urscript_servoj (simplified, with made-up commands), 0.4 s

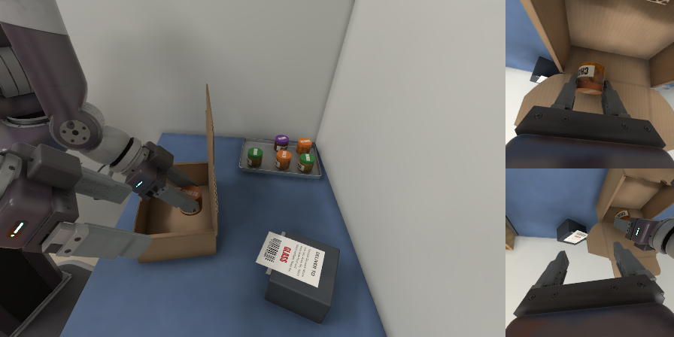R joints -8 14 4 124 -96 -28 64, 473 -25 240, 45 54 -72, -76 65 1, 84. L joints -23 20 23 124 63 -36 -16, 460 145 118, 62 31 -72, -45 89 -1, 46. Torso joints 641. Base. Camera 666 -186 497, -18 76 -62, 95 30 8
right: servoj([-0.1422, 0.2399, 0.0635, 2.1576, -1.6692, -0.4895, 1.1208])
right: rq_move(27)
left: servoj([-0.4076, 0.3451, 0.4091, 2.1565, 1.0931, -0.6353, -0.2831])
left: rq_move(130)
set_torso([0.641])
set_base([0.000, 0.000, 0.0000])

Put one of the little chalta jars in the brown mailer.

right: servoj([-0.1427, 0.2405, 0.0624, 2.1575, -1.6718, -0.4887, 1.1240])
left: servoj([-0.3866, 0.4605, 0.5295, 2.0519, 0.9237, -0.7081, -0.0943])
left: rq_move(160)
